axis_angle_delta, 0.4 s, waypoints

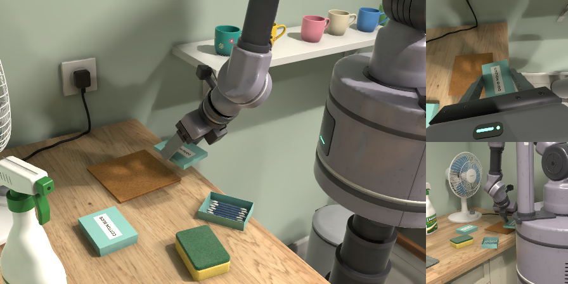R 473 113 65, 50 -37 -78, -55 -83 4, 72. Camera 294 988 584, 11 -86 -49, -98 -16 7

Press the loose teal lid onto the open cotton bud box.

position: -9.4 7.8 -0.2; rotation: -0.15 0.02 0.99 15.1; gripper: 6.6
